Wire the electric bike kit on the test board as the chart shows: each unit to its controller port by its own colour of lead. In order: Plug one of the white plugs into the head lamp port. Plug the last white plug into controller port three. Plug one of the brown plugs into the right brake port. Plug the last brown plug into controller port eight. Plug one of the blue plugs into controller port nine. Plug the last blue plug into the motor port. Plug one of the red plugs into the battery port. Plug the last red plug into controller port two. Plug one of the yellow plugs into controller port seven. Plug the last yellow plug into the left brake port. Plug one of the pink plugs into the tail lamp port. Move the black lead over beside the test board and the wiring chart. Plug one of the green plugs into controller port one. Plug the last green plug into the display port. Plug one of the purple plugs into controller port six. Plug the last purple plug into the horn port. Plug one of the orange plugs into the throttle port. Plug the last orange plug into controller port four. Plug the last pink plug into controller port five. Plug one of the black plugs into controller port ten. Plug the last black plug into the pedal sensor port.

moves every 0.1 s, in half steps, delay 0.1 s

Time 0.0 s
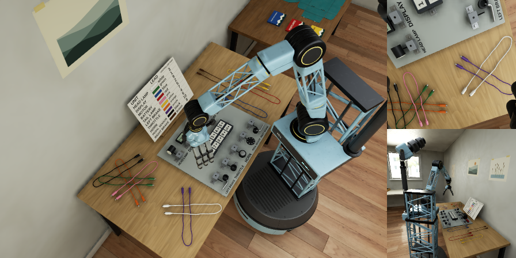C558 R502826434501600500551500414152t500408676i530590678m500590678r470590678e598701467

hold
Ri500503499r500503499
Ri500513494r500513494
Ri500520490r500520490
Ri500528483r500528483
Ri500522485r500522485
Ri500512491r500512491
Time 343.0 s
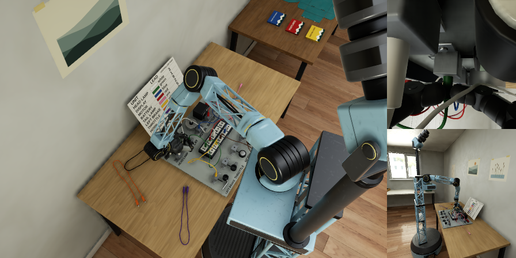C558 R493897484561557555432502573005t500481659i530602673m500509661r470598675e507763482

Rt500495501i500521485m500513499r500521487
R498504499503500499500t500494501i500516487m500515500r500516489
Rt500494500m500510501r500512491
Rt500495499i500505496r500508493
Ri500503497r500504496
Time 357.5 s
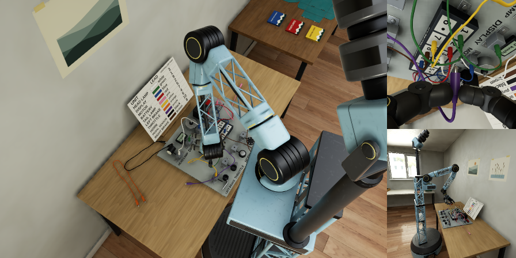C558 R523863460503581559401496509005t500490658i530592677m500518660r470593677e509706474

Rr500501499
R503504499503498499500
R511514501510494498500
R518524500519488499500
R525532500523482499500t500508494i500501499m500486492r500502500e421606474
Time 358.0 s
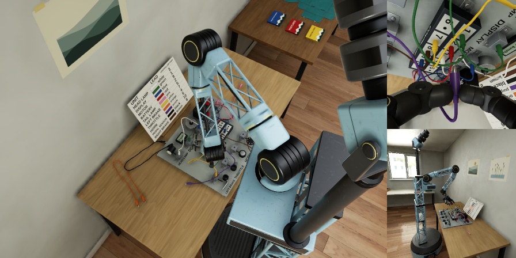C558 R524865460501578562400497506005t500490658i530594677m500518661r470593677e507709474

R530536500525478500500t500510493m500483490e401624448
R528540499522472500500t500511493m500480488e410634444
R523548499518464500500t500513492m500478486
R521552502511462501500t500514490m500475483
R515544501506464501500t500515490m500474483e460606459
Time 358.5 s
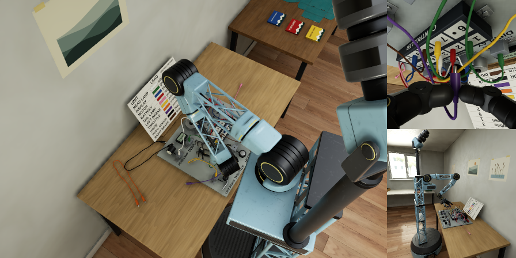C558 R531876461483566573402497480005t500490657i530594676m500518661r470595677e487741465

R510532498502472501500
R504516497502486501500
Rt500513492i500499501m500477486r500499500
Rt500510494i500497502m500482489r500498501
Rt500507496m500487492r500498501
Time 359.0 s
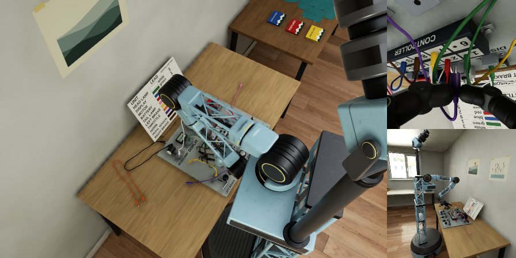C558 R532881461471564571406497465005t500490658i530594676m500518661r470594677e482758459

Ri500499500
R500508500r500500499
R497518501500500504500i500502499
R495526502501500507500
R496532503
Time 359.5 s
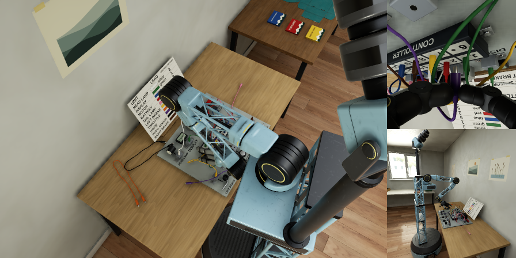C558 R532884461470564571407495465005t500490658i530593677m500518661r470593677e482760459

R495532509
R494526515
R493516521
R494506524
R496500521
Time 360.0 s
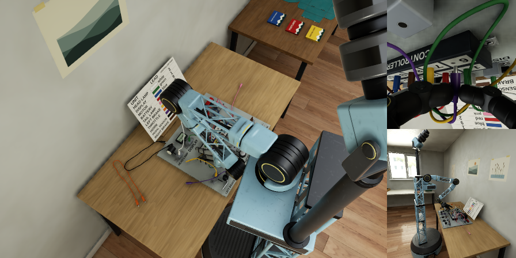C558 R530890464469563571407494465005t500490658i530594677m500518661r470593676e483765460

R497500510
R499500502
hold
hold
R505500491
R512500477e505520503
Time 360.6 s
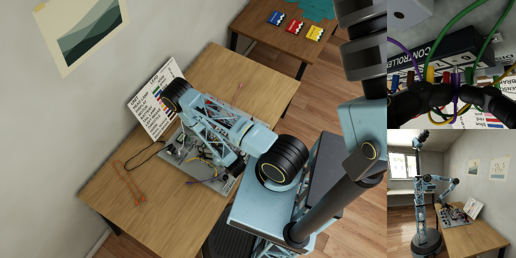C558 R530890466469563571407494465005t500490658i530594677m500518661r470593676e483763460

R514488473
R512468481503500499500
R506458489
R502460496504500497500
R500472500m500487493r500501500
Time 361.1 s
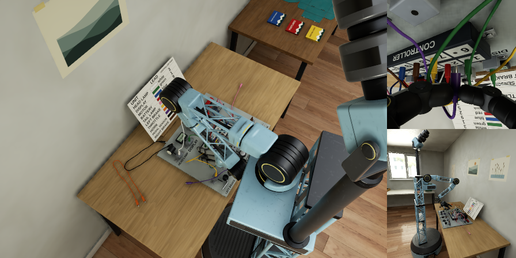C558 R532884461470563572407495465005t500490658i530594677m500518661r470593676e483763460

R500486500
R500496500500500500500
hold
hold
R500514500
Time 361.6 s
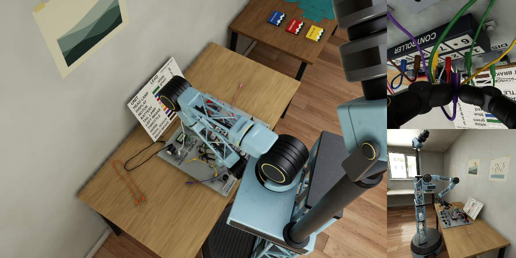C558 R532881462470563572407496465005t500490658i530594677m500518661r470594676e482759459

R500530500e507528504
R500542500e506538501
R498544504e507538499
R492532516e506512505
R484516530e503486506
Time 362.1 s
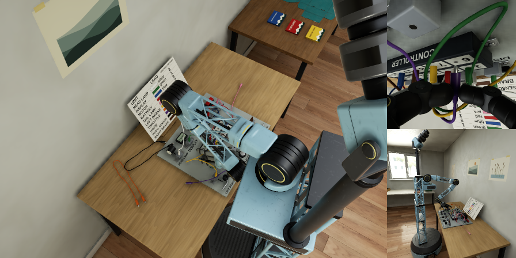C558 R532890462470562572407496465005t500490658i530594677m500518661r470594676e483766459

R483506536t500509494i500501500m500484491
R484502530t500507495m500487493
R491498518
Ri500499500
R500500500
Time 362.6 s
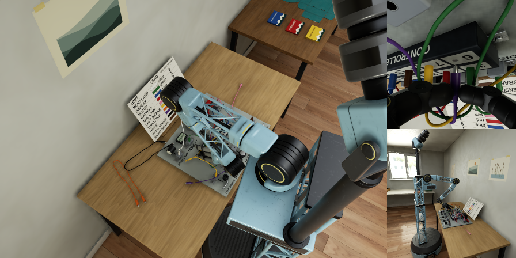C558 R529891469470562572407496465005t500490658i530595677m500518661r470594676e483762460

hold
hold
R501502498506500501500
R500504496512500504500
R500508496512500504500t500508495m500486492
R501510498508500502500m500487493
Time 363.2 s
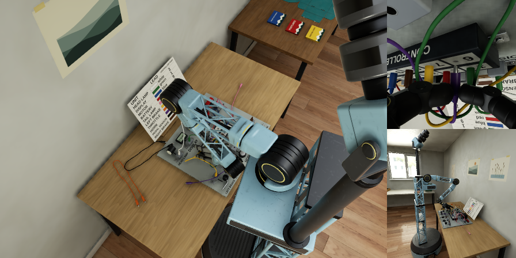C558 R529892469470559575407497465005t500490658i530594677m500518661r470594676e483766459

R501512498
R500510500502500501500t500507495
R502506496t500508495m500486492
R503506495t500510494i500501500m500483491
R503512495t500511493m500481489
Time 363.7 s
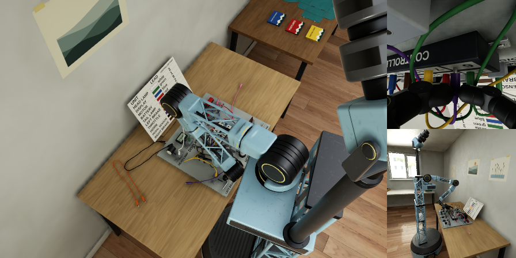C558 R529893468469556577407497465005t500490658i530594677m500518661r470594676e483771458

R500518496t500513492m500478487
Rt500514490m500476485
R500510500t500515489m500474483
R500506500
hold
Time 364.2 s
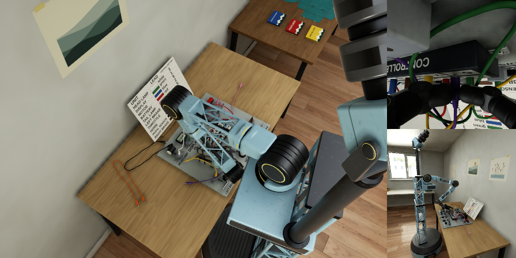C558 R529896468469556577407497464005t500490658i530595676m500518661r470594676e483773458

hold
hold
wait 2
R499502502496500498500t500512491i500503498m500477486r500504498
R497500501491500495500t500502496i500515492m500487493r500515492
R494494503478500491500t500491500i500522487m500498498r500522487e477430488
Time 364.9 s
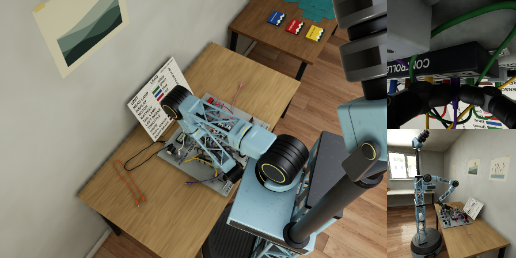C558 R529896468469557577407497465005t500490658i530595676m500518661r470595676e483773458

R490488506465498484500t500488501i500521486m500502499e457388466
R488482505458498480500t500488501i500514489m500504500r500515489e450366449
R491480504455500479500t500493500i500510492r500511492e455362440
R493482505459502479500t500497500e472380449
R498488504475502487500t500500499r500504497e488424476
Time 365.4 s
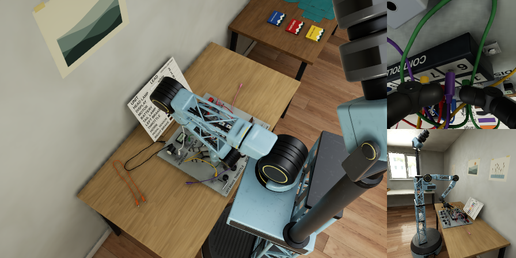C558 R527893468477580556407498464019t500478658i530622659m500519660r470621660e474747449

hold
hold
hold
R501498503499500497500t500503500m500498500
R503498504t500505500m500495500
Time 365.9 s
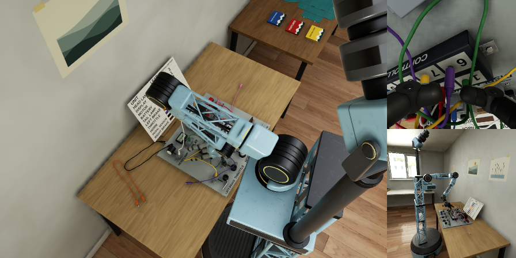C558 R527892469482586547406500465019t500477657i530625657m500520660r470625657e472738446

R503498504
Rt500504500m500495500
Rm500495500
Rt500503500m500495500
Rt500503500m500495500
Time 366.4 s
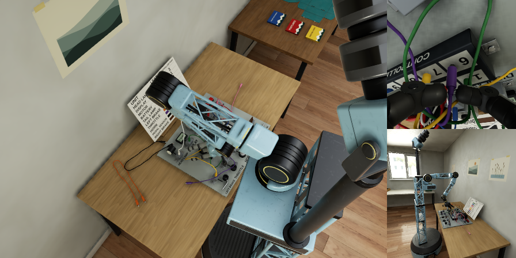C558 R527892469483587547406501465007t500483658i530625657m500513660r470625657e472737446

Rt500504500m500495500
Rt500502499m500494497r500499501
R500502500t500509495i500496503m500484491r500496503
R498506499t500515491i500492506m500476483r500492506
R498508499t500516490i500492506m500474482r500492506
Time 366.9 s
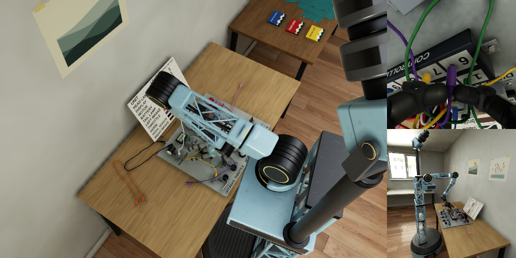C558 R527892469483587547406500465005t500484658i530624658m500512661r470623658e472737446

R498512499i500492506r500492506
R501516498i500492506r500492506
R502518496i500492505r500492505
R500520496i500492505r500492505
Ri500492505r500492505
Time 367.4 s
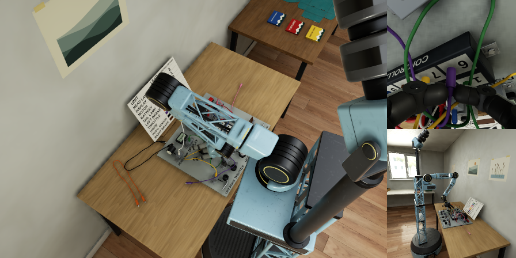C558 R527893469483587547406500465005t500484658i530611668m500512660r470611668e472739445

R502514496i500492505r500492505
Ri500492505r500492505
Ri500492504r500493504
hold
hold
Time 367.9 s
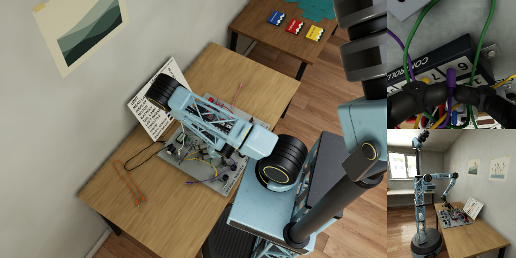C558 R527893469483587547406501465005t500484658i530599675m500512660r470599675e472740445

Rt500514491i500502499m500477485r500502499
Rt500505495i500514493m500489492r500513492
Rt500495498i500521487m500504498r500517490
Rt500492500i500521486m500510500r500522485
R501508498t500491502i500517487m500511502
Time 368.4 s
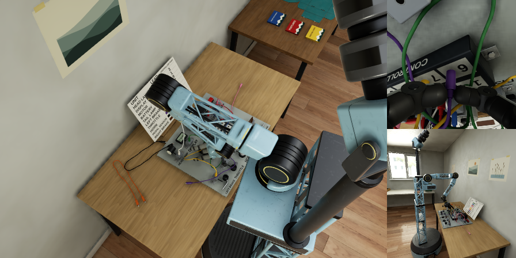C558 R527894468483587547406501465008t500482656i530612667m500513658r470611668e472740445

Rr500511491
Rt500497501m500503501
hold
R499494497500504500500
R502484492500512500500t500501500
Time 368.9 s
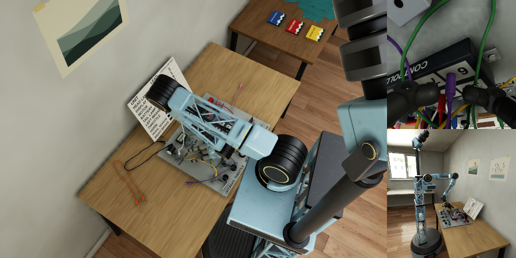C558 R527895468483587547406501465024t500475658i530625657m500523660r470624657e472741445

R504468488500522500500
R505456482500530500500
R505454482498530499500
R504464484498526499500
R503478490500516500500
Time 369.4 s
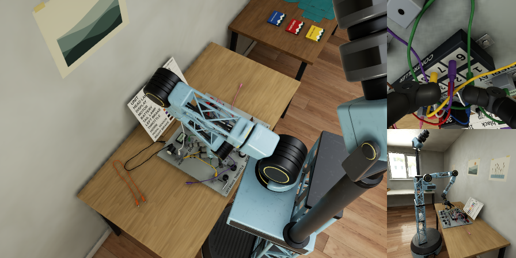C558 R529885465494587549401500486023t500476658i530625657m500523660r470625657e472729442

hold
R500498500500502500500
hold
hold
hold
R500498500
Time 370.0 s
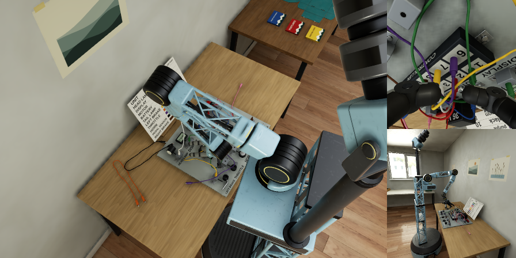C558 R529883464496587549400500492023t500476658i530625657m500523660r470625657e472725441

R500492500e502490501
R500478500e502476501
R500464500e500462500
R500452500e501452498
R500454500e501452498
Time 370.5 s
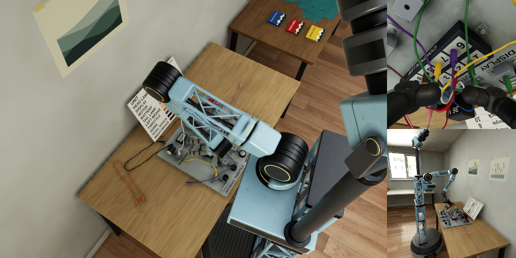C558 R529877464496587549400500492023t500476658i530625657m500523660r470625657e472720441

R500462500e500460500
R500468500e499466502
R500464500e500464500
R500464500e500464500
R500464500e500464500
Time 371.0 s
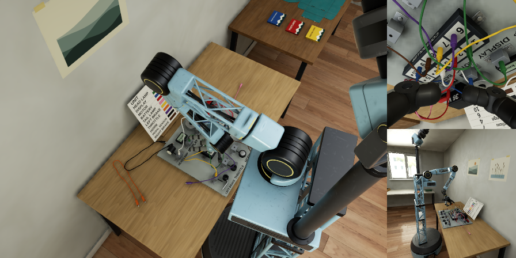C558 R529867464496587549400500492023t500476658i530625657m500523660r470625657e472709441

R500466500e498466499
R500464500e498464499
R500464500e499464502
R500466500e499466502
R500474500e496476503
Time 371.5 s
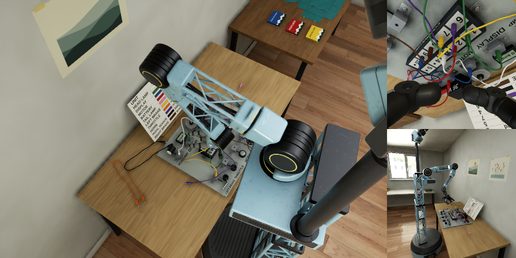C558 R529857464496587549400500492023t500476658i530625657m500523660r470625657e472699441

Re496488500
hold
hold
hold
hold
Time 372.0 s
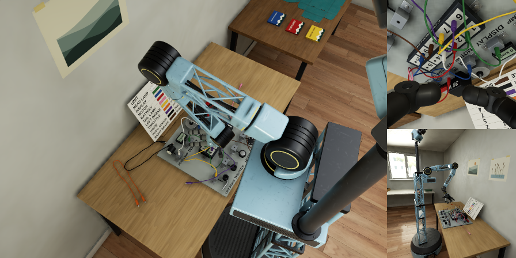C558 R529855464496587549400500492023t500476658i530625657m500523660r470625657e472696441

R494506490496508500500
R484514478487518502500
R473524466478532504500
R463532454471542508500
R455528440466550514500e559460569
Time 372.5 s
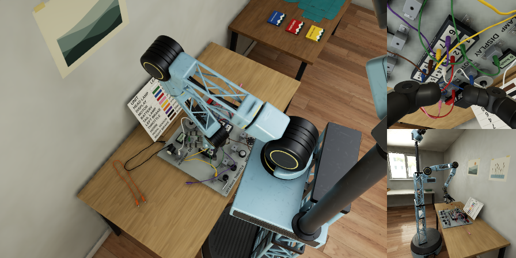C558 R525859458502592540400498509023t500476658i530625657m500523660r470625657e474692443

R449520428462554516500
R447508425461556523500e572468578
R441502424466556527500e565482570
R435502425468556531500e564500572
R433508429471556534500e562526575
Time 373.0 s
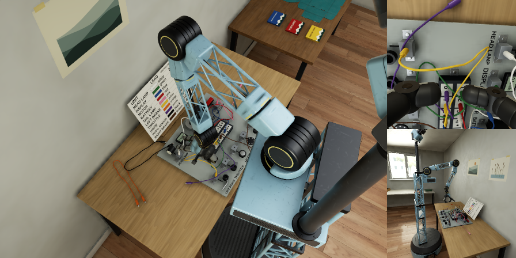C558 R510863438496599511419490558023t500476658i530625657m500523660r470625657e488685459

R452526437474554536500e558570580
R473544443481550537500e549606580
R491554448486544536500e535630563
R504556454490538531500e515636535
R511558458494534529500e500640513
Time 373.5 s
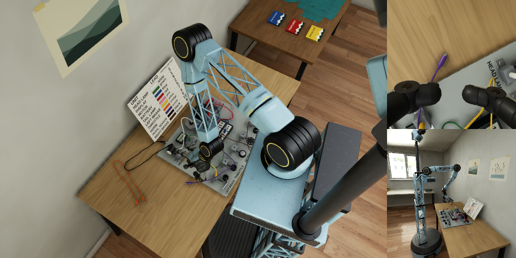C558 R500873423469595503458484589023t500476658i530625657m500523660r470625657e498704474

R512558459495530527500e494642495
R512558459498530526500e486642479
R513556462500530525500e481642463
R513554462500528525500e485638456
R511548465502524522500e503628463
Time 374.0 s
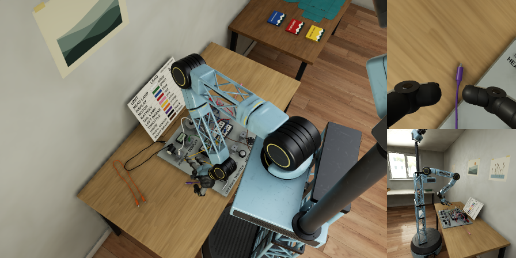C558 R502888413450586512489480597023t500476658i530625657m500523660r470625657e495739472

R510540472504520518500e522610480
R508524484503512511500e523570491
Re509528496
hold
hold
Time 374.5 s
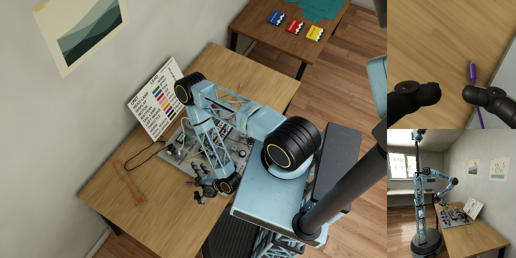C558 R504894408444580520503478597023t500476658i530625657m500523660r470625657e498761467

R495508513498500504500
R488518528497498505500
R480528543498496508500
R474534554497494510500
R478536551495494509500
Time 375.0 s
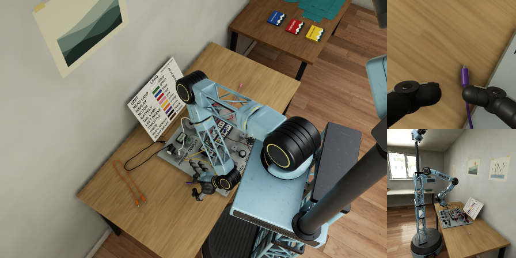C558 R500899415440578518502479598023t500476658i530625657m500523660r470625657e499761469

R481534540496496507500
R491530522498498504500
R496524507
R499520502
R499516502
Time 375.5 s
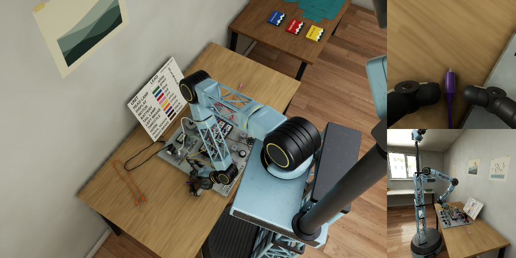C558 R497907422436575514500481598023t500476658i530625657m500523660r470625657e503763471

R500508500
hold
hold
Rt500502501m500496500
Rt500504501m500495500
Rm500495500
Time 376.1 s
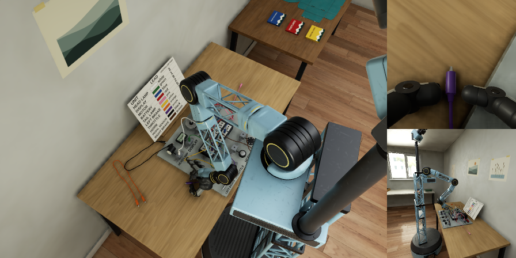C558 R497908422436575514500482598020t500477658i530625657m500521660r470625657e503764471

Rt500504500m500495500
Rt500503500m500495500
Rt500503500m500495500
Rt500504500m500495500
R500502500t500504500m500494500
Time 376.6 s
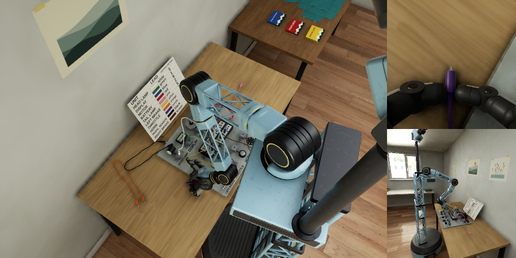C558 R497909422436575514500481598009t500482658i530625657m500514661r470625657e503764470

Rt500504498i500498501m500492496r500498502
Ri500497503m500493496r500496503
R500494500t500504498i500497503m500493496
R500480500i500494505m500492496r500496503
R499464488t500505497i500496503m500492495r500493505
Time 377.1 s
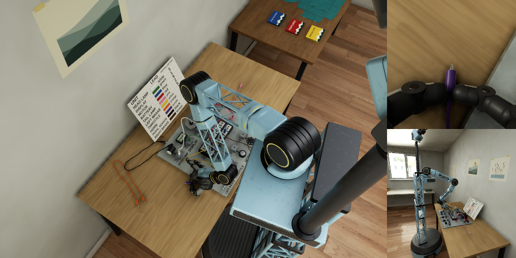C558 R497908422436575515500481598005t500483658i530622659m500512661r470621660e503764470

R499452472t500506497i500497502m500491495r500494505
R501448455i500500499m500490495r500493505
R502448449i500500499m500489494r500493505e481490485
R500456453t500507496i500501499r500492505
R500468462m500488493r500493505
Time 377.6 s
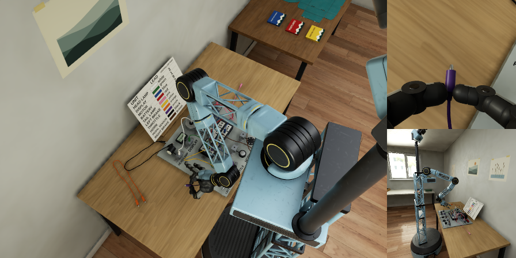C558 R497895413436576515500481598005t500483658i530610669m500511661r470612667e500758470

R501480476t500508495m500487492
Ri500503498r500495503
Ri500501499r500494503
Rr500494503
Ri500499500r500493503
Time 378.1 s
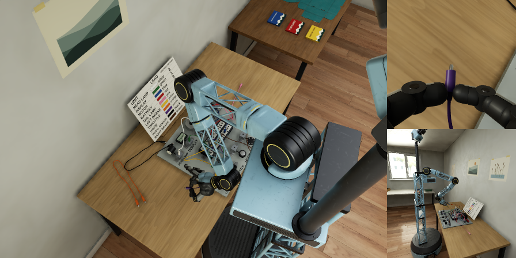C558 R497891408436575515500481598005t500483658i530608670m500512661r470603672e498758468

R500492504499504497500r500494503
R497476514499512493500
R494456529497522485500t500509495m500486491r500497502
R491438543493530478500i500505497r500498501
R490428549492536476500t500511494m500482489
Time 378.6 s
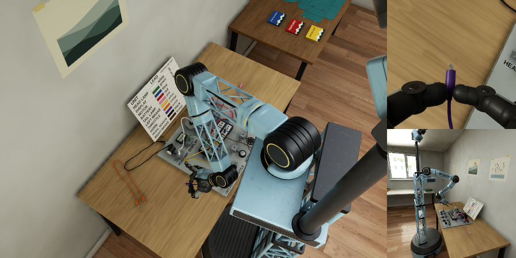C558 R497885413444580520510482598005t500483658i530602674m500511661r470596676e499751472

R491428547491536475500t500513492m500480487
R492430545491534475500i500503498r500501500e527370534
R492432545490532477500t500514491i500502498m500479486r500502499e534372529
R494434546487532477500i500502498m500478485r500503499
R492434545487532477500t500515491i500503498m500477485
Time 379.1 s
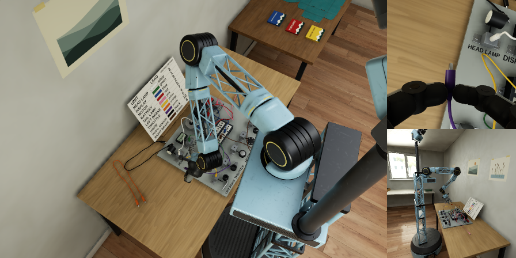C558 R496867426470592526537486592005t500483659i530606672m500511661r470596676e505718481

R496436546487532477500
R513438549483534477500t500516490m500476484
R531442557478538477500
R559458556475540478500t500517489i500502499m500475483r500499500
R588478548477538479500e561428509
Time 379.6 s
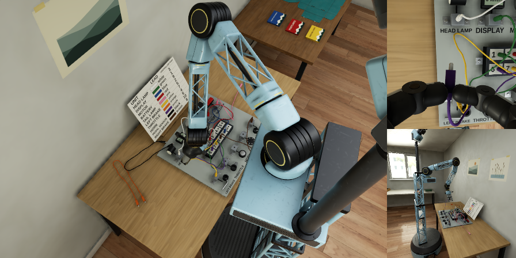C558 R500851439496599517563490577005t500483659i530608670m500511661r470598675e514683480

R607494545476536481500i500500499r500498501e561452516
R614500546473536482500e546458506
R589500537478530486500i500497501r500498501e520466492
R551500522487520491500i500493504
R529502513492512494500i500492505
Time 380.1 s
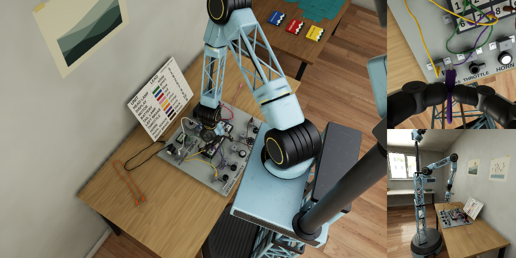C558 R526849448511599495582494556005t500483659i530606670m500511661r470595676e528670482

R524502510491510495500i500492504r500499500
R526502511491510495500t500514491i500494503m500480487r500498501
R526502511491508495500t500511493m500484491r500497501
R524502510493508496500t500509494i500496502m500487493r500498501
R521502511493510496500t500510494i500497501m500486492r500500499e409506441
